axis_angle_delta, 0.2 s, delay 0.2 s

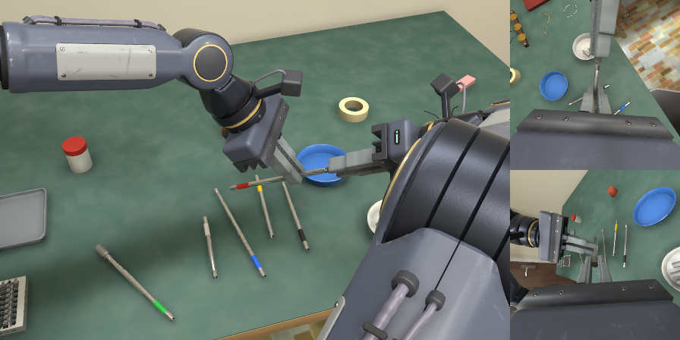R 629 -143 171, 0 85 -53, 51 -46 -73, 11. L 628 -75 138, 17 -52 -84, -98 -9 -15, 7. Camera 131 -233 655, 65 29 -70, 38 -92 -2

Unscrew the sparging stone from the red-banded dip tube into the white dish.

right position: 0.0 -0.1 0.0; rotation: 0.01 -0.85 0.53 57.7; gripper: 0.0
left position: 0.0 0.0 0.0; rotation: 0.35 0.46 -0.82 0.1; gripper: 0.0
